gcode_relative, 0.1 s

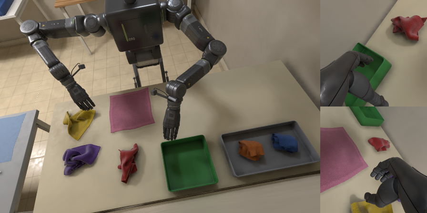R 346 -350 162, 0 0 -100, 86 51 0, 41, tips 15 19 125, 21 75 126, 4 75 125, -13 76 121, -28 77 109. L 577 72 142, 0 0 -100, -91 41 0, 96, tips 15 12 123, 21 -106 124, 4 -106 125, -13 -107 121, -28 -105 102. Base. Camera 889 54 910, -50 -1 -87, 15 98 -10

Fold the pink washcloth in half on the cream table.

T1 G91 G1 X0.1 Y0.8 Z0.3 A0.0 B0.0 C0.0 S41.4
T2 G91 G1 X0.1 Y0.9 Z-0.2
M100 (base) -6.8 -23.5 0.0
